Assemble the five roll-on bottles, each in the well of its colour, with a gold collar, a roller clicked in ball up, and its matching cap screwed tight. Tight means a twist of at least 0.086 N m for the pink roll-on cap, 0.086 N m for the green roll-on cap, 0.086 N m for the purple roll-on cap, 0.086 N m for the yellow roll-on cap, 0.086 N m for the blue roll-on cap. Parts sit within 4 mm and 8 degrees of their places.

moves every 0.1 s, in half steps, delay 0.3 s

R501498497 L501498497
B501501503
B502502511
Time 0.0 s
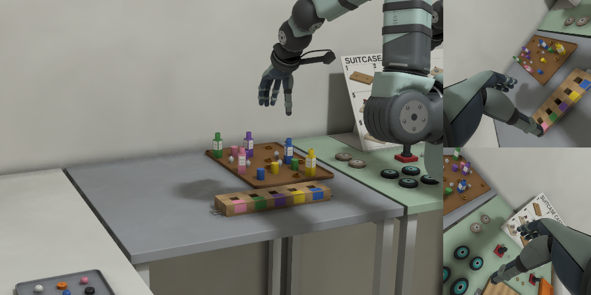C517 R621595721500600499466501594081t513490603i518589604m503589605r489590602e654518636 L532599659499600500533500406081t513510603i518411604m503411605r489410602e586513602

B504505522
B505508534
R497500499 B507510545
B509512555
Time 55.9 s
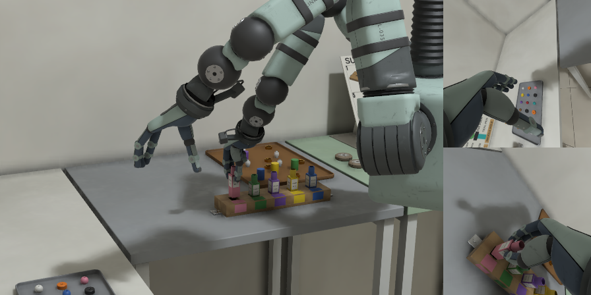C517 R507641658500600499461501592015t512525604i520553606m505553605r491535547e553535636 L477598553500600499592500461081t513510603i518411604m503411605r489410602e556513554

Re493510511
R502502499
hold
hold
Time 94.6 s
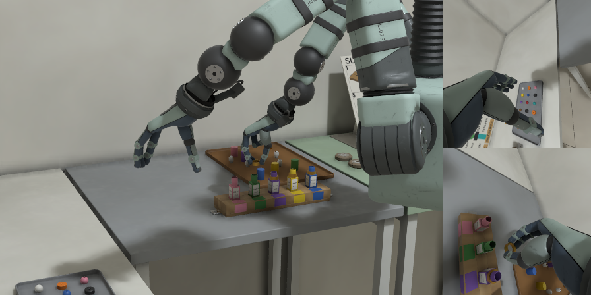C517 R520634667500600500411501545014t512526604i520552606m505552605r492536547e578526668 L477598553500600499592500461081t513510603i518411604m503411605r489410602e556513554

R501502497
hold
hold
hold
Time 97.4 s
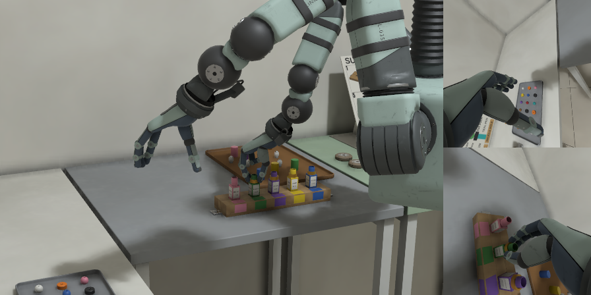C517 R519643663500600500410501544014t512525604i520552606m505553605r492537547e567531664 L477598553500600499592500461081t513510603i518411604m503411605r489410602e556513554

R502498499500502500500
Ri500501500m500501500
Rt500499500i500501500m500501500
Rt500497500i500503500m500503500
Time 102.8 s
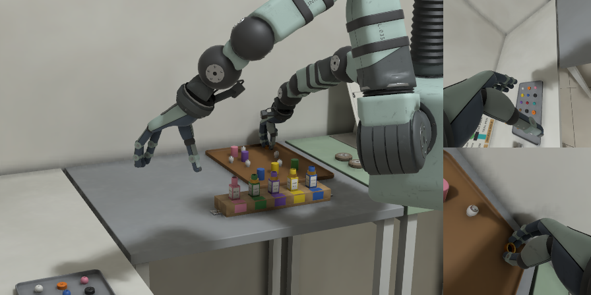C517 R534658781500600500457500590017t513524605i520553606m505553605r492534555e578582701 L477598553500600499592500461081t513510603i518411604m503411605r489410602e556513554

R503486497t501513496i499495498m500497498r500500497
R501474496m500496498
R501464496i499494498m500495498
R501464496i499493498r500500498
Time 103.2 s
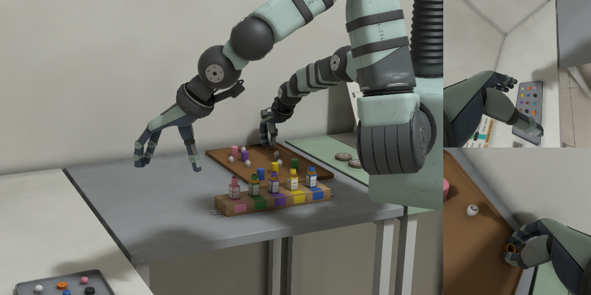C517 R535658781500600499456501590016t512524605i520552605m505552605r492534555e578582701 L477598554500600499592500461081t513510603i518411604m503411605r489410602e556513554

R503472497r500500498
R503484497r500500498
hold
Rr500500498
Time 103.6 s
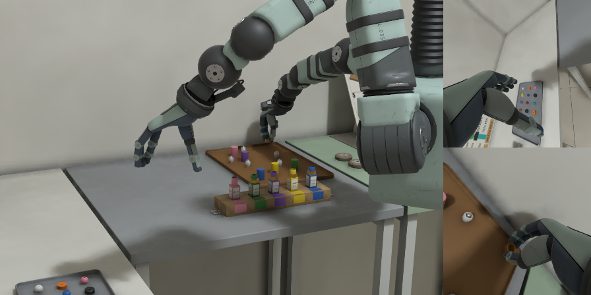C517 R535652781500600499456501590014t512525604i520552605m505552605r492534552e579577701 L477598553500600499592500461081t513510603i518411604m503411605r489410602e556513554

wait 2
Rt502511497r500501498
hold
R500496494
hold
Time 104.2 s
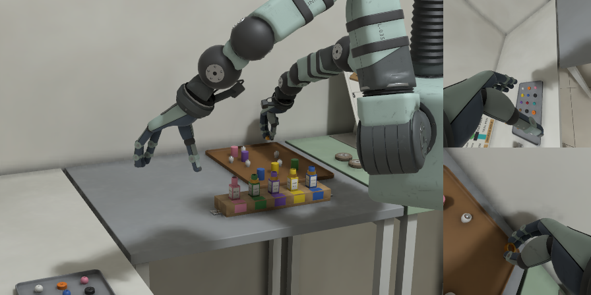C517 R535651781500600499456501590014t512525604i521551605m505552605r492534549e579575701 L477598553500600499592500461081t513510603i518411604m503411605r489410602e556513554

Rr500501499
hold
hold
R501484491
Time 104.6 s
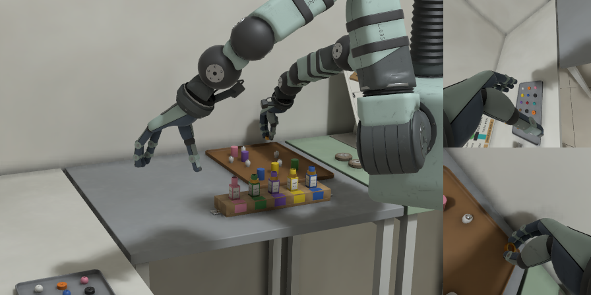C517 R535651781500600499456501590014t513525604i521551605m505552605r492535547e579575701 L477598553500600499592500461081t513510603i518411604m503411605r489410602e556513554

R498468482500498500500
R493454454500494500500
R488448426500488500500
R482450405500486500500
R481458394500484500500e526422476
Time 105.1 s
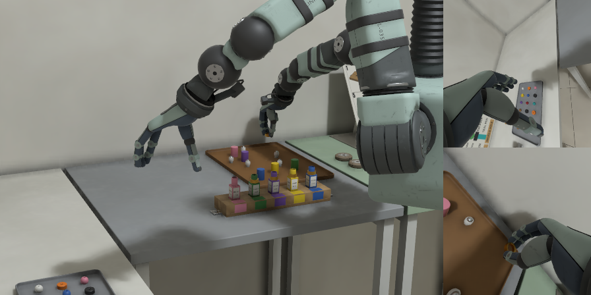C517 R534647779500600499456501590014t513525604i521551605m505552605r492536547e580571701 L477598554500600499592500461081t513510603i518411604m503411605r489410602e556513554

R480470391500484500500
R479476389499484498500
R479480389499482498500
R477480388500482500500
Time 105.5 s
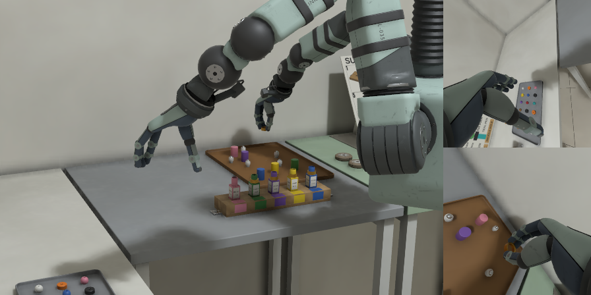C517 R530638759500600500446500584014t513525604i521551605m505552605r492536547e585552696 L477598553500600499592500461081t513510603i518411604m503411605r489410602e556513554

R478484385498482501500
R478486387498484501500
R477488388500484500500
R477490388499482498500
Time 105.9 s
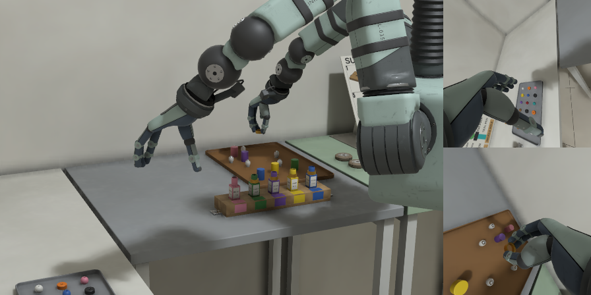C517 R525634736500600500436500577014t513525604i521551605m505552605r492536547e588540690 L477598553500600499592500461081t513510603i518411604m503411605r489410602e556513554

R477492388499482498500
R478494387500482500500
R478496385500482500500
R478496387498484501500e471486463
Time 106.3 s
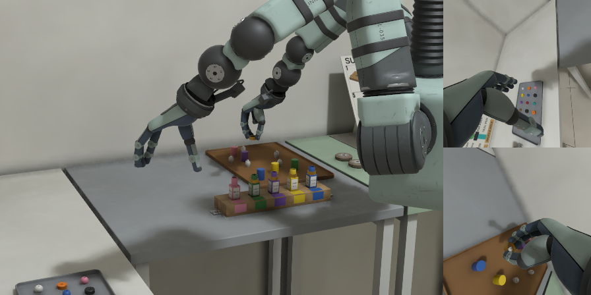C517 R519632713501600500427501568014t513525604i521551605m505552605r492536547e586533683 L477598553500600499592500461081t513510603i518411604m503411605r489410602e556513554

R478500387498484501500e468490460
R477502388500482500500e461492454
R477506388500482500500
R480508391498484501500
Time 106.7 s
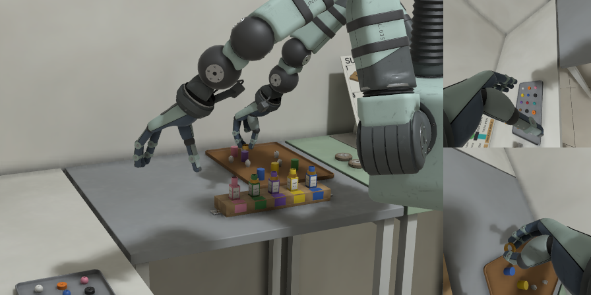C517 R514631689501600500419501559014t513525604i521551605m505552605r492536547e580529674 L477598553500600499592500461081t513510603i518411604m503411605r489410602e556513554

R483514406498486501500
R487516424500488500500
R492518452500492500500
R496516476
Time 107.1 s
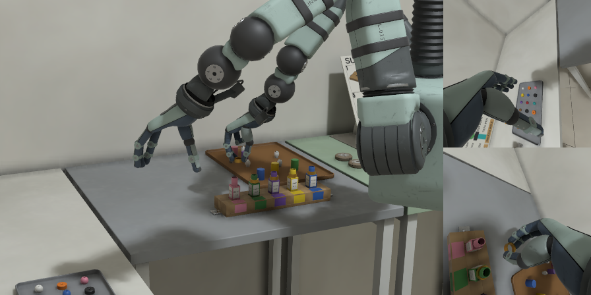C517 R509633666500600499413501549014t513525604i521552605m505552605r492536547e572527664 L477598553500600499592500461081t513510603i518411604m503411605r489410602e556513554

hold
hold
hold
hold
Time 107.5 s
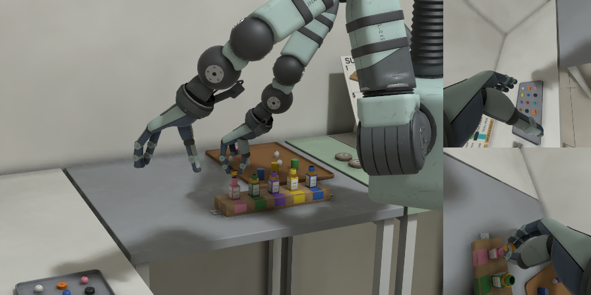C517 R507637657501600500410501544014t513525604i521551605m505552605r492536547e565529657 L477598553500600499592500461081t513510603i518411604m503411605r489410602e556513554

hold
hold
R501500502
R501500504
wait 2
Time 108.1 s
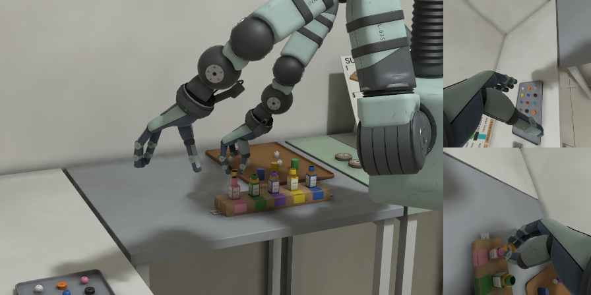C517 R507636657501600500410501544014t513525604i521552605m505552605r492536547e565529657 L477598553500600499592500461081t513510603i518411604m503411605r489410602e556513554

hold
R502506499
R503512501
R503512501
R503512501
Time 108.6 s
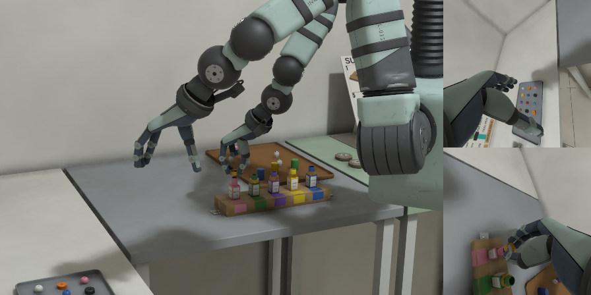C517 R507637658501600499410501544014t513525604i521552605m505552605r492536547e565529658 L477598553500600499592500461081t513510603i518411604m503411605r489410602e556513554

R502514499
R502514499
R502514499
R502512499
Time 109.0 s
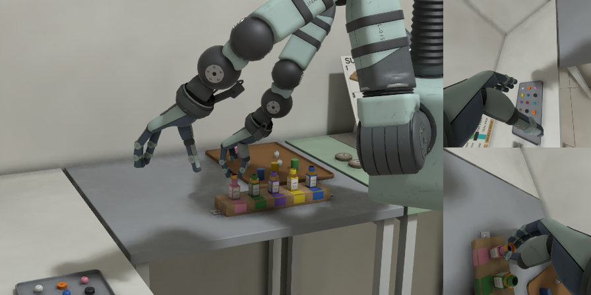C517 R507639658501600499410501544014t513525604i521551605m505552605r492536547e563531658 L477598553500600499592500461081t513510603i518411604m503411605r489410602e556513554

R502510499
R502506499
R502504499
hold
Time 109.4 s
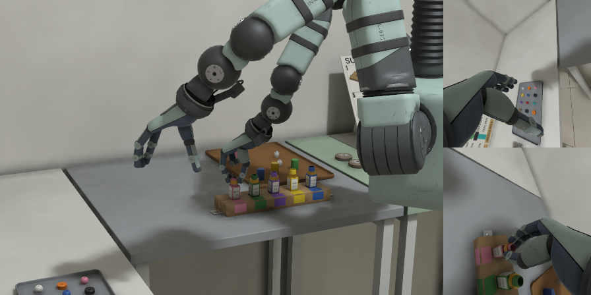C517 R507642658501600499410501544014t513525604i521552605m505552605r492536547e561533659 L477598553500600499592500461081t513510603i518411604m503411605r489410602e556513554

hold
Rt501508498i498494498m500497499r500501500
R502500499500502500500t500503500i499498500m500499500r500501500
Rt500499500i500501500m500501500r500499500
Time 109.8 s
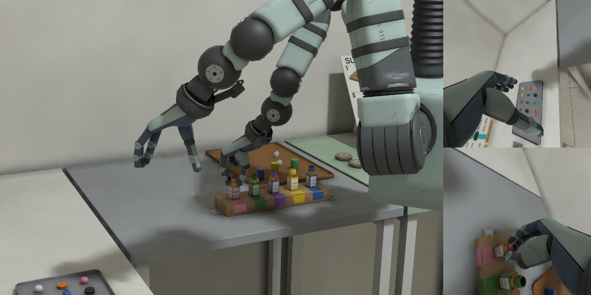C517 R507643658501600500410501544014t513525604i521551605m505552605r492536547e560533659 L477598553500600499592500461081t513510603i518411604m503411605r489410602e556513554

R502500499500502500500r500499500
Rt500499500i500501500m500501500
Ri500501500m500501500
Rt500497500i500503500m500503500
R502496499t500494500i500508500m500507500r500499503
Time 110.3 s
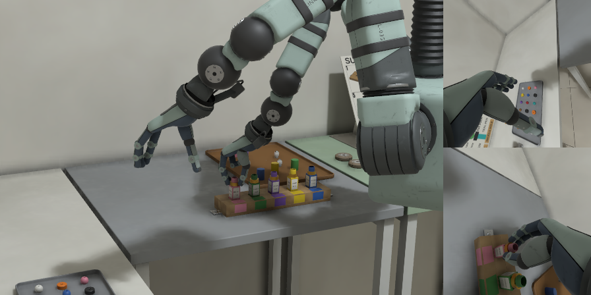C517 R507643658501600499411501546017t513523604i520553606m505553605r492535547e560533658 L477598553500600499592500461081t513510603i518411604m503411605r489410602e556513554

R502484499r500499504
R503472501t500497500r500498505
R506466504r500499505
R509468514500498500500r500500505
R519474542500492500500
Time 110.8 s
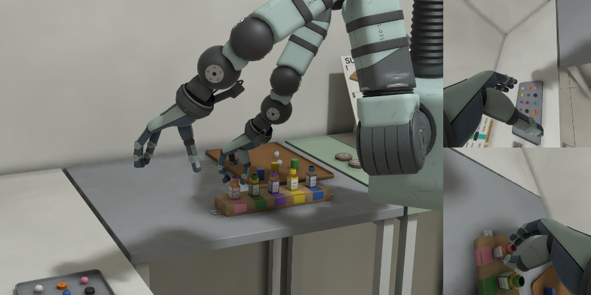C517 R507642658501600499411501546029t512518605i520560606m505560605r492534550e561533658 L477598553500600499592500461081t513510603i518411604m503411605r489410602e556513554

R528480571500488500500t500503500i500497500m500498500
R537486591500484500500t500504500m500499500
R542492600500482500500t501508499i499495499m500497499r500500499
R544496603500482500500t500501500i499498500m500499500r500500501
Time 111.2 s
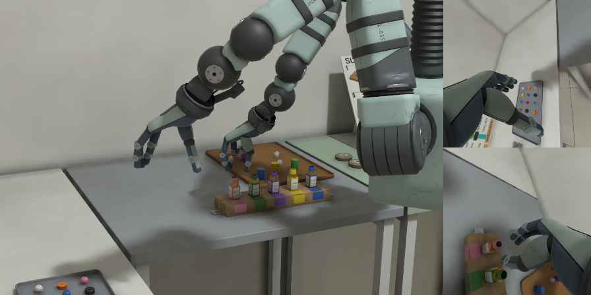C517 R510636664501600500409501542031t512518605i520561606m505560605r492534555e568529662 L477599553500600499592500461081t513510603i518411604m503411605r489410602e556513554

R544498603500482500500m500499500
R542502604500482500500i500501500r500500501
R541506602502482499500t500499500e567536555
R541508602502482499500
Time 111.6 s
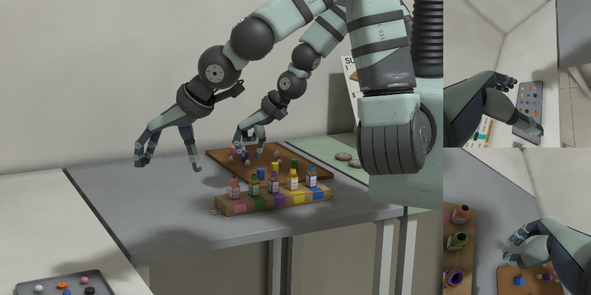C517 R518634685501600499405501531022t513523604i520557605m505558605r492534555e584530679 L477598553500600499592500461081t513510603i518411604m503411605r489410602e556513554

R542510600500482500500
R542512600500482500500
R542516600502482499500
R540522598502484499500
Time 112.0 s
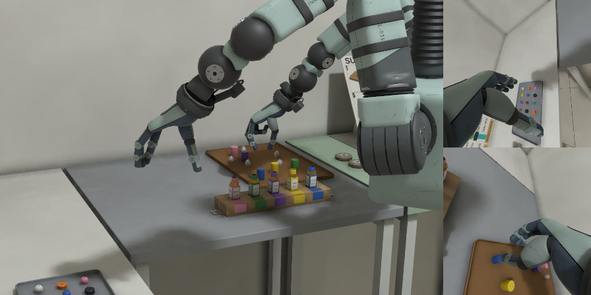C517 R527636707501600500402501518024t513521604i520558605m505558605r492534556e599537691 L477598553500600499592500461081t513510603i518411604m503411605r489410602e556513554

R537526591500484500500
R532532576500486500500
R526536559502490499500
R515530533
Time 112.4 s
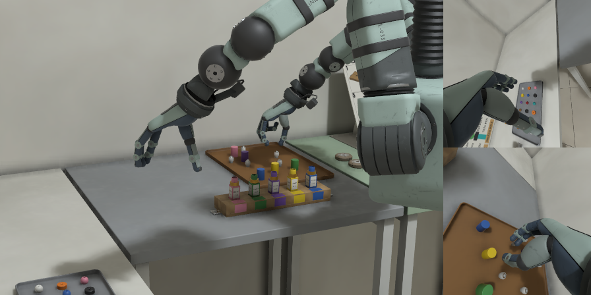C517 R535640728501600500400501506024t513521604i520558605m505558605r492534556e605545697 L477598553500600499592500461081t513510603i518411604m503411605r489410602e556513554

R506520513500498500500
R503508501
hold
hold
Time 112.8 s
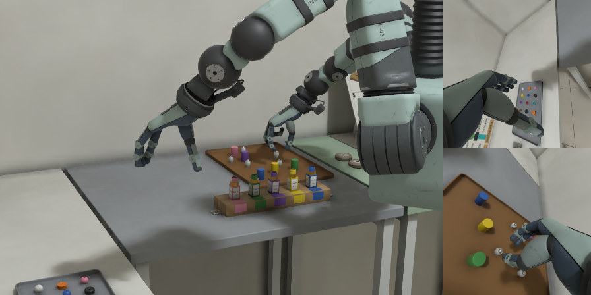C517 R540647739501600500400501499024t513521604i520558605m505558605r492534556e605555702 L477598554500600499592500461081t513510603i518411604m503411605r489410602e556513554

hold
hold
R499498496
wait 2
R501496496
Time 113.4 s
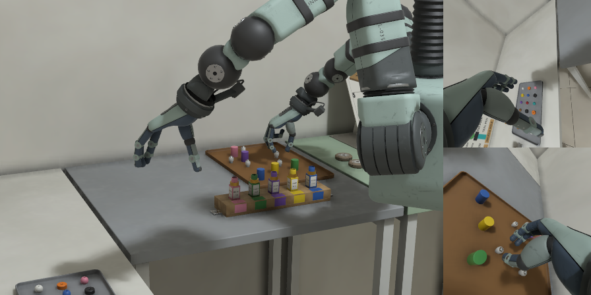C517 R540648739501600500400501499024t513521604i520558605m505558605r492534556e604556702 L477598553500600499592500461081t513510603i518411604m503411605r489410602e556513554

hold
hold
R501510497500498500500
R501522497
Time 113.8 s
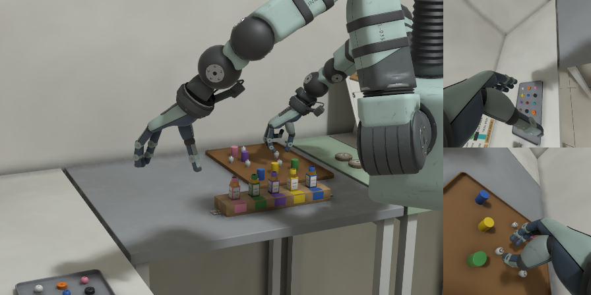C517 R540648739501600500400501499024t513521604i520558605m505558605r492534556e604556702 L477598553500600499592500461081t513510603i518411604m503411605r489410602e556513554

R501532497501498502500
R501534497501498502500
R501526497
R501516497t500502500i500499500m500499500
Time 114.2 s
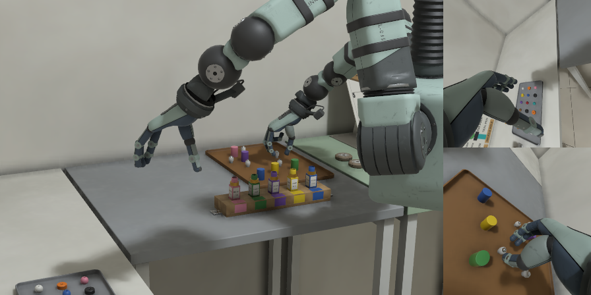C517 R540651739501600500400501498024t513521604i520558605m505558605r492534556e603557703 L477598553500600499592500461081t513510603i518411604m503411605r489410602e556513554

R499506498502502499500t500505500i500495500m500496500
R501500497502504499500
Rt500504500i500495500m500495500
Rt500504500i500495500m500495500
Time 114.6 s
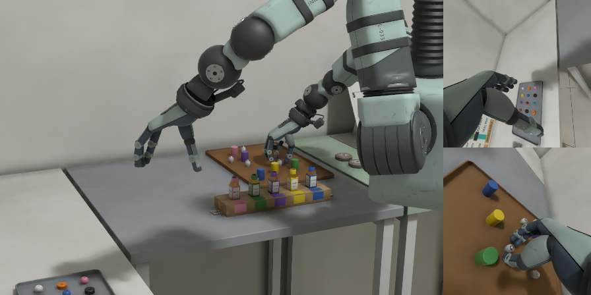C517 R540657739501600500400501497023t513522604i520557605m505558605r492534556e602561704 L477598553500600499592500461081t513510603i518411604m503411605r489410602e556513554

Rt500504500i500495500m500495500
Rt500504500i500495500m500495500
R501496497m500495500
R501492497t500501500i500499500m500499500
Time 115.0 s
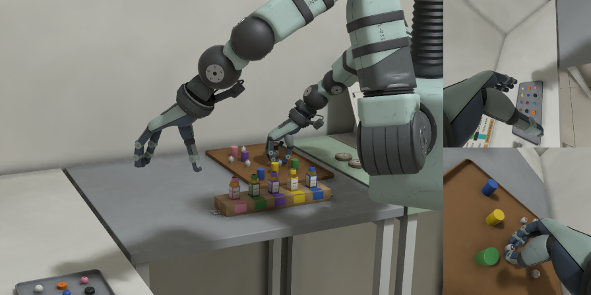C517 R540657739501600500400501499012t513527604i520551605m505552605r492534556e602561704 L477598553500600499592500461081t513510603i518411604m503411605r489410602e556513554

R501488497t500506498i499497499m500499499r500500499
R501480497t501511496i499496498m500497498r500500497
R501470497i499495498
R501464497t501511497i499494498m499495498
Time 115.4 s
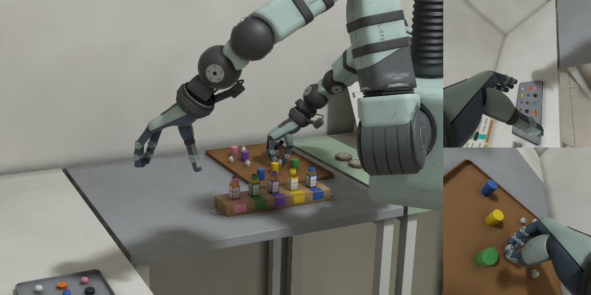C517 R540656739501600500400501499009t513527605i520549606m505549606r492534556e602561704 L477598553500600499592500461081t513510603i518411604m503411605r489410602e556513554

R501470497t501510497i499493498r500500498
R501480497m499494498r500500498
R501490497r500500498
Rr500500498
